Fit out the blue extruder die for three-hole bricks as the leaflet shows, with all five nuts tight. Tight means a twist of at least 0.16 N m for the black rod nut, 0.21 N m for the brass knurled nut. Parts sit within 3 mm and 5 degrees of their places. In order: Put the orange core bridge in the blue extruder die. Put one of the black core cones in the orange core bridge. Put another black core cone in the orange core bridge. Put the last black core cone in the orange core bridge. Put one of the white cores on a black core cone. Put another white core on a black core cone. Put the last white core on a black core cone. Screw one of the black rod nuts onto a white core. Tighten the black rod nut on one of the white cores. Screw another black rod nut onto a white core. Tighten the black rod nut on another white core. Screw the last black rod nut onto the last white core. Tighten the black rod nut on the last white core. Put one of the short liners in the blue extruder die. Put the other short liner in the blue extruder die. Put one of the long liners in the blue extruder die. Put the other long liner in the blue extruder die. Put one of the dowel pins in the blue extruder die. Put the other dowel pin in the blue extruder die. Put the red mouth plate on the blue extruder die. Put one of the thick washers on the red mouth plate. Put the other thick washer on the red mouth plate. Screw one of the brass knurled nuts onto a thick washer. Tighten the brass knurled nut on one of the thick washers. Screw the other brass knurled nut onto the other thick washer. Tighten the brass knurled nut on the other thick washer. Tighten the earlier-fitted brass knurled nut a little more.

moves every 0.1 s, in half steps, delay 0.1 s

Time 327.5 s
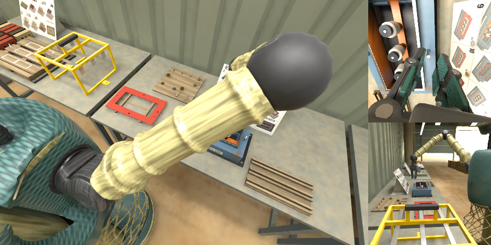C555 R566667399500600500572500570024e543539303

B488500501
B476500502
B463500503
B452500504
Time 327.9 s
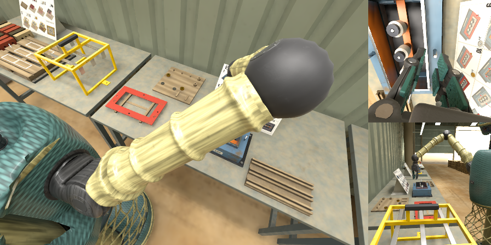C555 R562667391500600500571500570024e540540295

B445500504
B439500505
B436500505
B436500505
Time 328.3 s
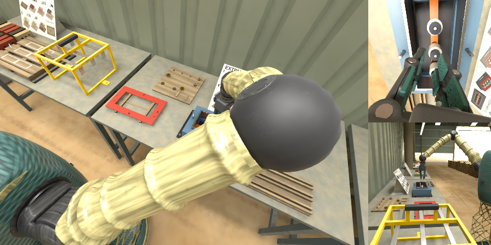C555 R552667369500600500570500571024e531540273

B440500504
B446500504
B456500503
B466500503
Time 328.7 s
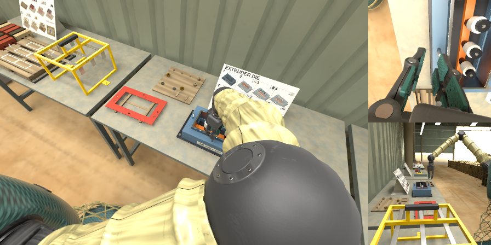C555 R543666351500600500570500572024e524539257

B480500502
hold
hold
hold
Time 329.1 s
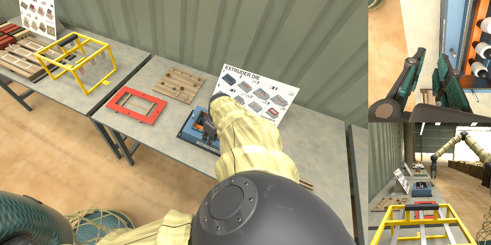C555 R540667346500600500569500572024e521539249

hold
hold
R498498500
hold
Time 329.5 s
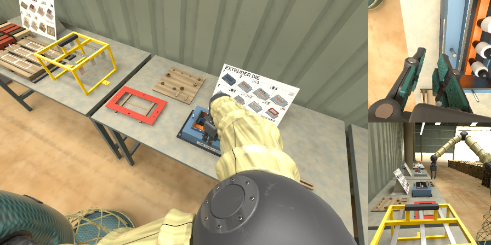C555 R540667345500600500569500572024e521539249

hold
hold
hold
hold
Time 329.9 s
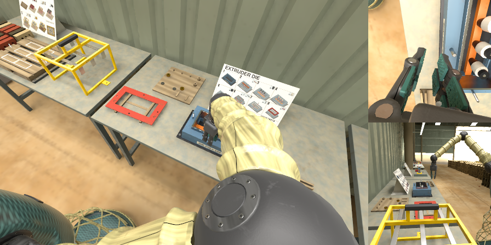C555 R540667345500600500569500572024e521539249

R499498504
R499494514500498498500
R497490526499498496500
R494486540499496496500e491500531
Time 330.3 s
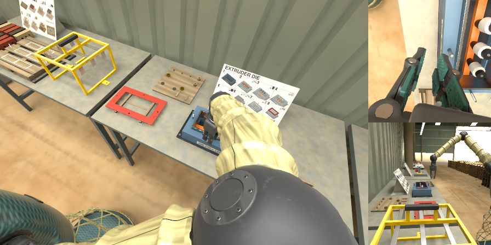C555 R540666348501600500569499573024e520539252

R491480551499496494500e493502535
R487478563499494494500e488502547
R482478574500492492500e484502558
R472478586500492492500e480506565
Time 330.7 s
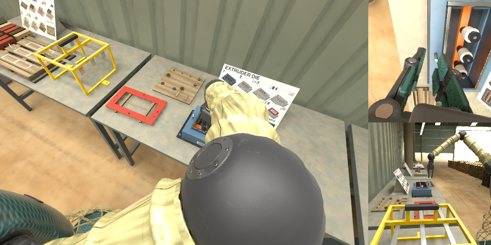C555 R538662361506600499565497576024e517540262

R463476596500492492500e477508571
R453478605500490492500e475512579
R444480611502488492500e472516582
R431484614501488494500e470522586
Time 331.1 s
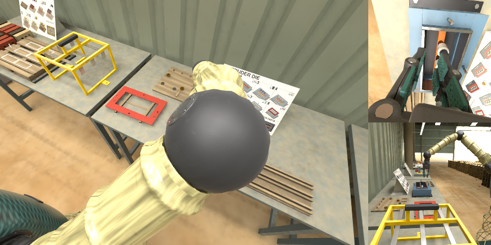C555 R529657383512599499559494580024e512542278

R420488616501488496500e467528589
R410492616501488496500e466532591
R400498616502490498500e464538591
R391502610502490500500e463542588
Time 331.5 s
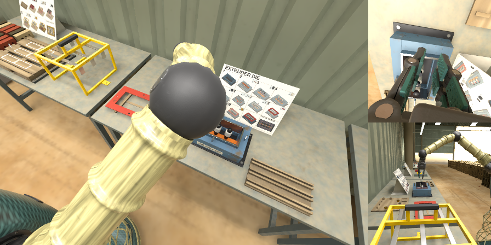C555 R510655408514599500552493585024e504549298

R384506602502488502500e462546584
R382510596503490505500e461548580
R381514587503490505500e462552574
R383516578501492506500e463554568
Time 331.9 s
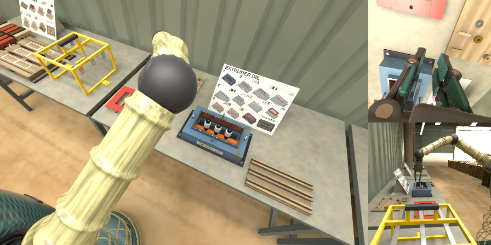C555 R485657429512599501546494589024e495560316

R388516566500492508500e464552564
R394518557500494508500e466550554
R402516547500496508500e470548547
R412516539500496508500e473546541
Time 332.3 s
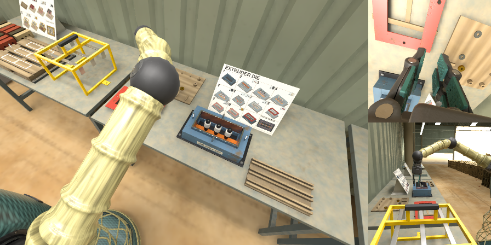C555 R462661442506600500542497591024e487571329

R426514531500496508500e476538534
R438512524500498508500e478530528
R451508518501498506500e483526523
R463506513e488522516
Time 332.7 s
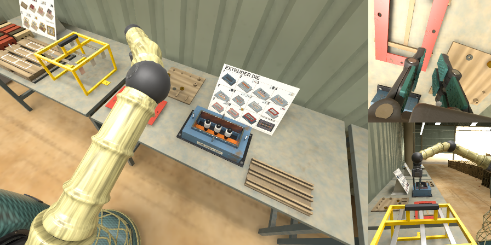C555 R448663448501600500540500592024e482578336

R476506507500500502500
R489502504500500502500
hold
hold
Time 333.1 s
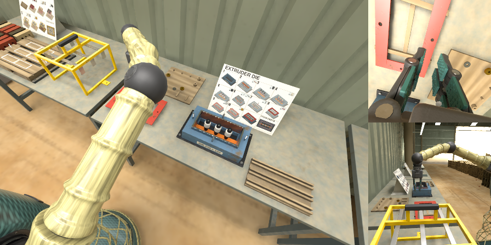C555 R445664449500600500540500592024e481580337

hold
R500502500500500500505
R500516500
R500534498500500500513
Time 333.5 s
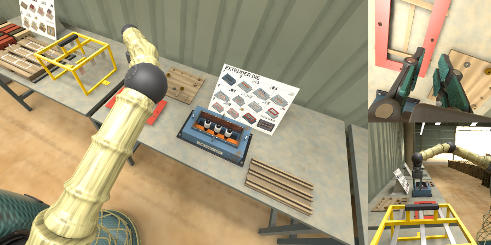C555 R445665449500600500540500592029e481581337

R498556500
R498574502502500500514
R498586500e507542514
R500588500500500500514e507548514
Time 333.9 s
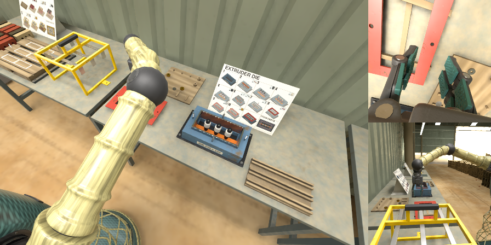C555 R445680449500600500540500592052e481587340

R502592500e503550515
R500590500500500500506
R498580500
R498566500
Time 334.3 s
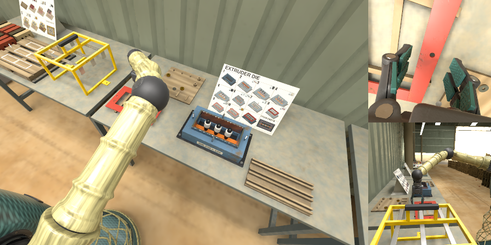C555 R445699449500600500540501592068e481597343

R500554498
R500542498
R500528500e503522503
R500514500
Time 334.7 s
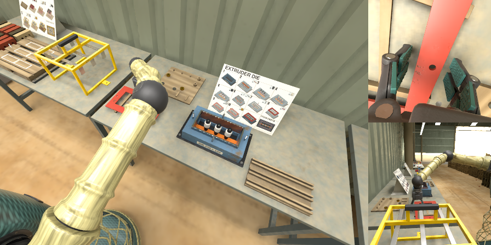C555 R445708448500600500540500592068e480601344

R500504500
hold
R498500500500500500460
R500500500500500500460
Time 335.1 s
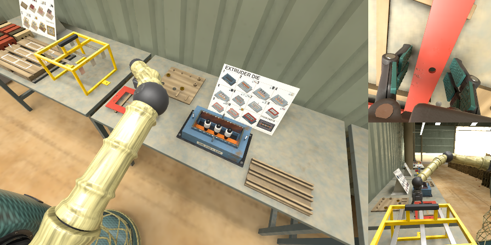C555 R445709449500600500540500592066e481603345

R500500498500500500460
R500498498500500500460
R500498500500500500490
R500498500500500500490
R500498500500500500490
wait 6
R500498498
hold
hold
R498482498509500498500
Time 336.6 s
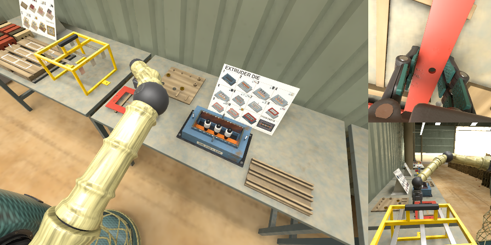C555 R445709449500600500540500592042e481603344

R499466496516500493500
R497444493527500489500
R494430491532498486500
R491420486534498485500e497394465
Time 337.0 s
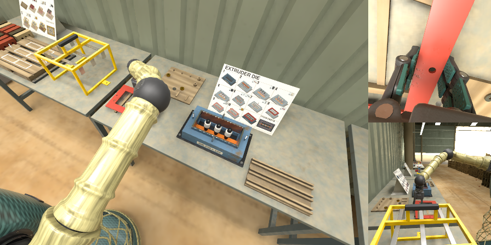C555 R445703448506599514540484590042e482588340

R490422481534498485500e489396463
R488428477534500485500e471394465
R487434473534500485500
R484436470532500484500
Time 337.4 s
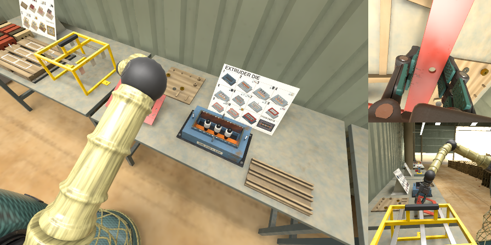C555 R444691445516592537537460584042e479571334

R485440466532500484500e437412468
R484444462532500484500e447428470
R484450458532500484500e467446473
R483454455532500484500
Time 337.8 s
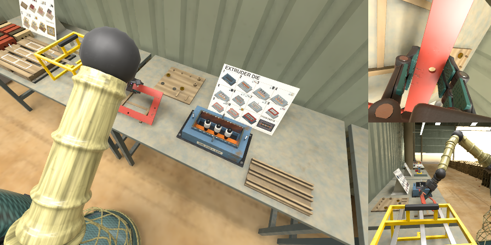C555 R440678437526574561530433568042e465550326

R481456453532500484500
R479460453532500484500
R477464452532498484500
R476468450532498484500
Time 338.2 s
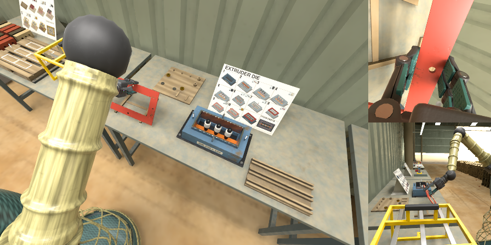C555 R436670427534553578522415548042e464546323

R478468450532500486500
R483462464523500488500
R490450479511500494500
R496426491505502497500e500458463
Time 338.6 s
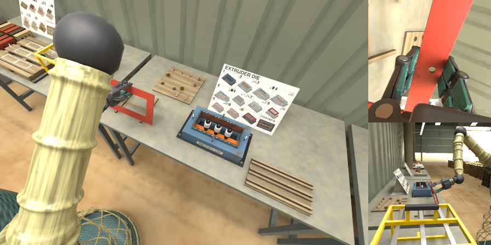C555 R432664419537532587513405530042e460544323

R499408494
R499396496
R500396498
R511400494
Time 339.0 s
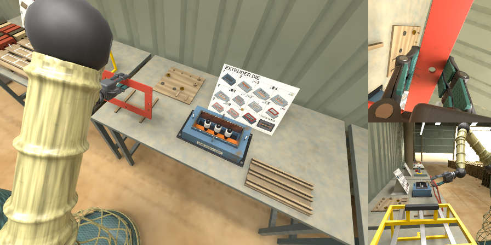C555 R432646418538532587512405530043e460532311

R530410486
R555434473
R577462463
R590482460
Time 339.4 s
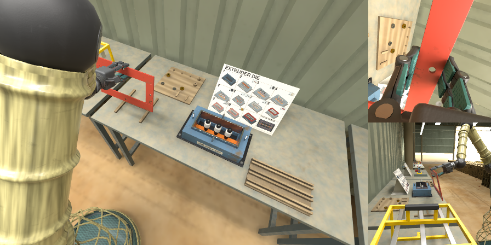C555 R440632414538532587512405529043e469525297

R593490458
R589494457500504500500
R589494455
R589494455
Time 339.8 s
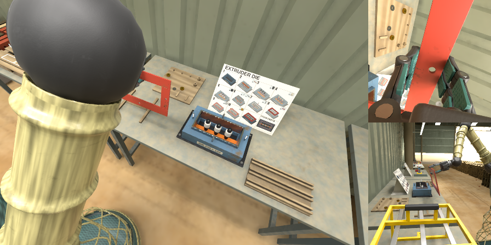C555 R460631406538531587512405528043e484525285

R591494456
R591492458500504502500
R589492457
R587492457
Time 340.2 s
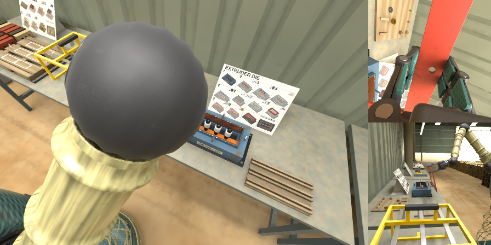C555 R480632397538532587513405529043e500528271

R587494457500504500500
R587494457
R589492457
R584492459
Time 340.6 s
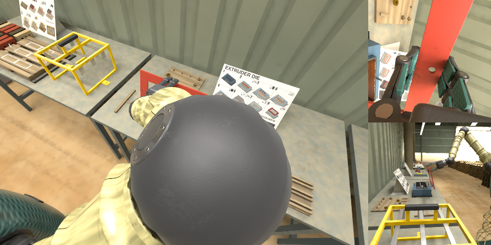C555 R500632389539531586513405529043e513533255

R582492458e562546419
R580492460500504502500e580570404
R582492460e580584400
R586492459e571586398
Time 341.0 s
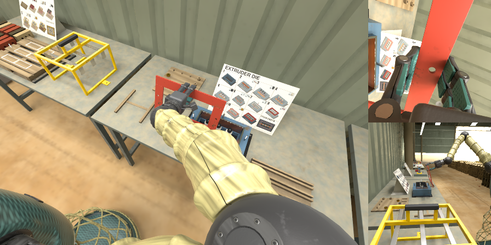C555 R518632381540532586513405529043e529546235

R589492457502502500500e557582404
R585490457e544576407
R582490458e544592407
R567492465e536588426
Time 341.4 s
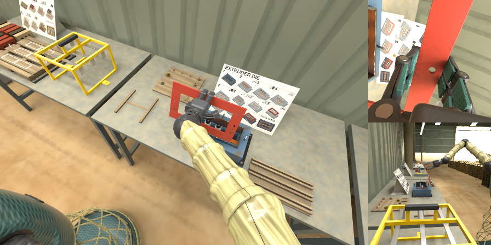C555 R538633372540532586513405529043e540565214

R544496477502504500500e526566454
R525494487e521558468
R517494489e525578467
R515492489e533618458
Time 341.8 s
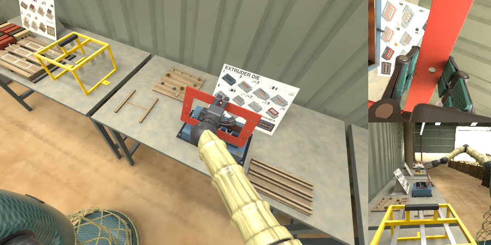C555 R549634368541532585514405528043e546580205

R515498489e535642460
R514518493e527630471
R511534498e518604481
R502540500e512580492
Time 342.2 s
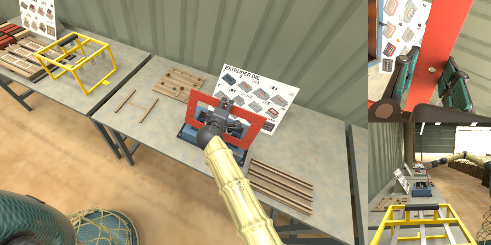C555 R554637366541531586513405528043e552604200

R496532501e508554493
R492524500498500502500e504536493
R492528500e502538490
Re502536490
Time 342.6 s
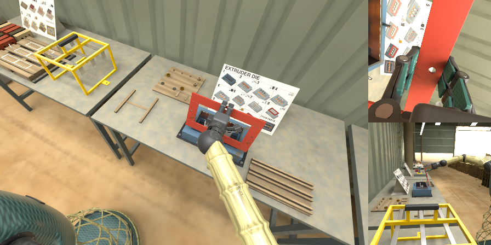C555 R554641366541530586513405527043e553608201

hold
R506528493
hold
R508530493
